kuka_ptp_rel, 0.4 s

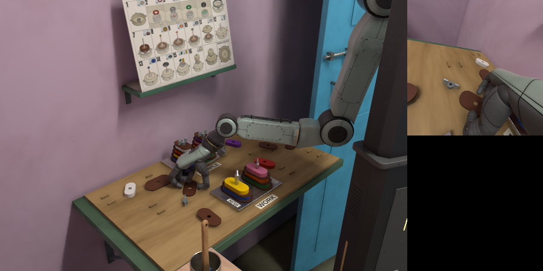R joints -66 4 91 10 -58 -2, 241 509 10, -14 6 -99, 37 93 0, 29, tips 22 23 129, 22 90 130, 8 52 89, -13 48 79. Torso joints 778. Base. Camera -803 756 777, 85 -25 -46, -29 -96 -2

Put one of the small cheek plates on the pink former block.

PTP_REL {A1 -0.02, A2 0.00, A3 0.40, A4 -0.06, A5 -0.37, A6 0.10}
GRIP(20.5)
SET_thumb({thumb_x -0.4, thumb_y 2.2, thumb_z 0.5})
SET_index({index_x 0.5, index_y -3.6, index_z 0.5})
